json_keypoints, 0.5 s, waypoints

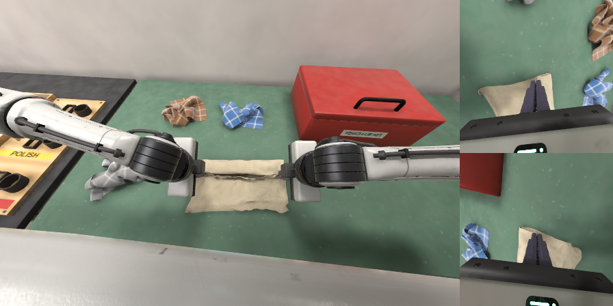R 393 -133 825, 42 3 -91, -91 -7 -42, 3. L 376 125 823, 41 -4 -91, 91 7 41, 3. Base. Head 6 54. Camera 142 7 1269, 58 6 -81, 10 -99 0
{"right": {"points": [342.7, -137.0, 934.2, 402.9, -132.3, 829.9, 382.3, -133.9, 820.4]}, "left": {"points": [326.6, 129.2, 932.4, 386.8, 125.5, 828.0, 365.9, 123.9, 818.5]}, "base": [0.0, 0.0, 0.000], "head": [0.101, 0.949]}

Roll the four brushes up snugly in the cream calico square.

{"right": {"points": [337.2, -138.1, 937.5, 406.3, -133.5, 836.9, 364.3, -137.0, 818.4]}, "left": {"points": [320.6, 131.4, 936.4, 389.2, 128.4, 835.5, 348.2, 125.2, 817.7]}}
